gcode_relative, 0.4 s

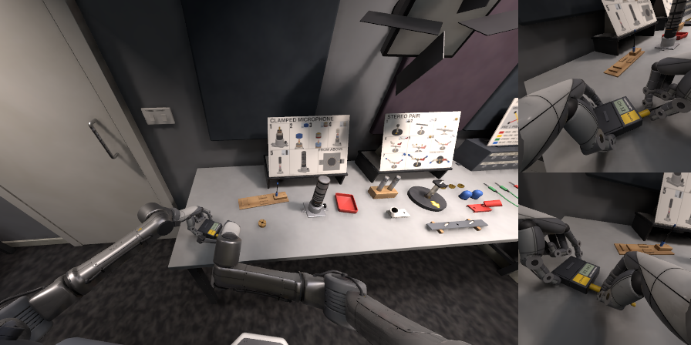R 492 204 15, 8 40 -91, 98 -19 0, 0, tips 18 45 134, 18 58 135, 7 49 69, -11 46 61. L 532 293 20, -11 -40 -91, -96 28 -1, 37, tips 13 -16 131, 15 -91 133, 7 -48 68, -11 -47 60. Base. Camera 137 11 708, 75 8 -66, 11 -99 0

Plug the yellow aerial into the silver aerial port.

T1 G91 G1 X1.0 Y2.8 Z-1.0
T2 G91 G1 X0.0 Y-1.3 Z0.1 A0.0 B0.0 C0.0 S22.8
T2 M100 (thumb) -7.0 -1.0 0.0
